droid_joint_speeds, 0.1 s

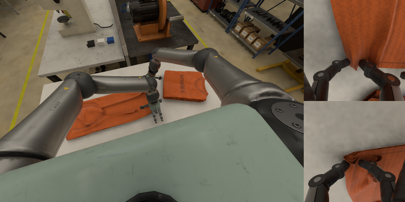R joints 69 23 -95 58 -61 7 -55, 591 -117 20, -6 31 -95, -100 0 6, 16, tips 0 -18 145, 23 100 131, 0 15 147, -23 103 129. L joints 72 -6 -111 83 -63 -17 -2, 388 -125 20, 3 -9 -100, 100 0 3, 15, tips 0 18 145, 23 -103 129, 0 -15 147, -23 -103 129. Torso joints 854. Base. Camera 115 -20 740, 42 -13 -90, -29 -96 0

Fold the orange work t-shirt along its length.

[-0.01, 0.03, 0.01, 0.07, 0.00, -0.03, 0.02, 0.94, 0.000, 0.010, 0.001, 0.000, 0.000, 0.000, 0.000, -0.012, 0.000, 0.000, 0.000, 0.000, 0.00, 0.00, 0.00, 0.00, 0.00, 0.00, 0.00, 0.94, 0.000, -0.012, -0.001, 0.000, 0.000, 0.000, 0.000, 0.015, 0.000, 0.000, 0.000, 0.000, 0.000, 0.000, 0.000, 0.00]
